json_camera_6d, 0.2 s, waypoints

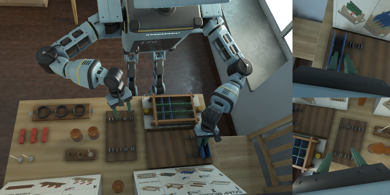R -113 72 1026, 12 74 66, -85 41 -31, 60. L 294 244 1110, -6 78 63, -99 4 -14, 20. Base. Camera 1914, 11 -45 -88
{"right": {"position": [-0.113, 0.072, 1.026], "rotation": [0.505, 0.526, -0.685, -0.855, 0.414, -0.313], "gripper": 0.060}, "left": {"position": [0.294, 0.244, 1.110], "rotation": [0.130, 0.629, -0.766, -0.990, 0.038, -0.136], "gripper": 0.020}, "base": [0.000, 0.000, 0.000]}

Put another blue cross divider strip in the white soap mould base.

{"right": {"position": [-0.113, 0.072, 1.026], "rotation": [0.505, 0.525, -0.685, -0.855, 0.414, -0.312], "gripper": 0.060}, "left": {"position": [0.294, 0.249, 1.114], "rotation": [0.129, 0.627, -0.768, -0.990, 0.038, -0.136], "gripper": 0.020}, "base": [0.000, 0.000, 0.000]}
